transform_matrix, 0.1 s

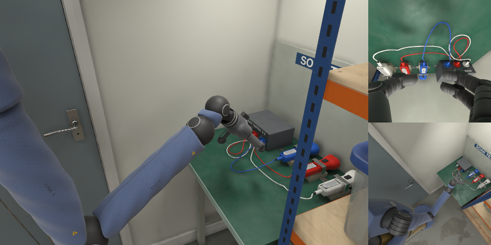R 763 -525 168, 63 -26 -73, 52 85 13, 48, tips 0 -36 158, 15 34 160, -15 34 160. Base. Camera -77 -792 748, 71 49 -50, 54 -84 -5
matrix: -0.585 0.515 0.627 0.763 0.462 0.847 -0.265 -0.525 -0.667 0.135 -0.733 0.168; gripper: 0.048; thumb: 0.000 -0.036 0.158; index: 0.015 0.034 0.160; middle: -0.015 0.034 0.160
base: 0.000 0.000 0.000

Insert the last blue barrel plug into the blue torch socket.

matrix: -0.516 0.492 0.701 0.752 0.429 0.857 -0.285 -0.516 -0.741 0.154 -0.653 0.181; thumb: 0.000 -0.036 0.159
